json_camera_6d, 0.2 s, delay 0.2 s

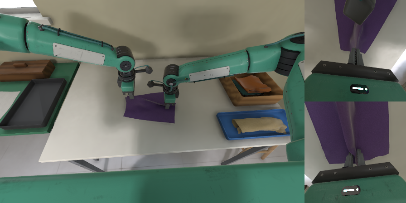R 80 19 687, -1 60 80, 1 -80 60, 14. L -101 -28 624, 0 60 80, 4 80 -60, 2. Head -3 53. Camera 574, 0 -60 -80
{"right": {"position": [0.080, 0.019, 0.687], "rotation": [-1.000, -0.009, -0.001, 0.007, -0.799, 0.601], "gripper": 0.014}, "left": {"position": [-0.101, -0.028, 0.624], "rotation": [0.999, -0.038, 0.023, 0.044, 0.802, -0.595], "gripper": 0.002}, "head": [-0.050, 0.923]}

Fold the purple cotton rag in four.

{"right": {"position": [0.081, 0.017, 0.685], "rotation": [-1.000, -0.010, 0.000, 0.008, -0.799, 0.601], "gripper": 0.000}, "left": {"position": [-0.101, -0.029, 0.624], "rotation": [0.999, -0.038, 0.023, 0.044, 0.802, -0.595], "gripper": 0.002}, "head": [-0.049, 0.923]}
